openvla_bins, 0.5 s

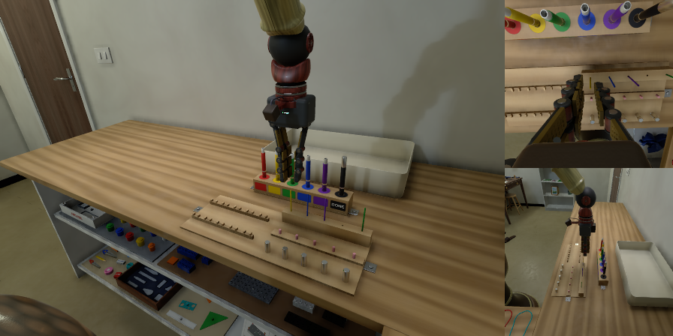R 92 10 658, 7 89 45, 85 18 -50, 16. Base. Camera 436, -7 -90 -44

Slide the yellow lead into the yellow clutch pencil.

130 153 138 128 128 129 31 128 128 128
